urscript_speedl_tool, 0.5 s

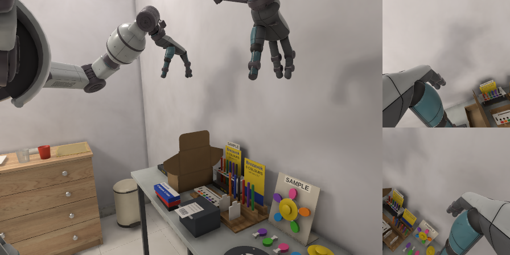R 207 -4 627, 0 100 0, 76 0 65, 119, tips 21 -14 152, 30 130 154, 6 130 155. L -64 -17 1066, 0 100 0, -76 0 -65, 119, tips 22 14 152, 30 -130 154, 6 -130 154. Base. Camera 542, -1 21 98, 100 4 0

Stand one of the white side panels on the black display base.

speedl(in_tool([0.000, 0.000, 0.000, 0.00, 0.00, 0.00]), a=5) # right
rq_move(0) # right
set_thumb([0.000, 0.000, 0.000]) # right
set_index([0.000, 0.000, 0.000]) # right
set_middle([0.000, 0.000, 0.000]) # right
speedl(in_tool([0.000, 0.000, 0.000, 0.00, 0.00, 0.00]), a=5) # left
rq_move(0) # left
set_thumb([0.000, 0.000, 0.000]) # left
set_index([0.000, 0.000, 0.000]) # left
set_middle([0.000, 0.000, 0.000]) # left
set_base([-0.051, -0.152, -0.003])
